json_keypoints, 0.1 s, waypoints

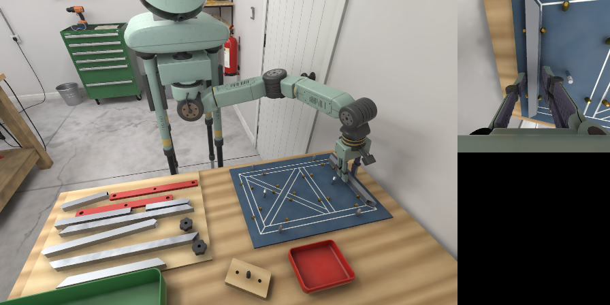R 681 467 895, 2 25 -97, -7 -97 -25, 30. Base. Camera 1090 -78 1428, -75 21 -63, 28 96 -2
{"arm": {"points": [679.0, 437.1, 1010.9, 682.8, 490.8, 900.8, 679.5, 442.5, 888.5]}, "base": [0.0, 0.0, 0.000]}

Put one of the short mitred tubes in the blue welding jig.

{"arm": {"points": [678.3, 440.0, 1003.1, 682.3, 493.1, 892.7, 678.9, 444.6, 880.6]}, "base": [-0.3, -0.2, 0.000]}
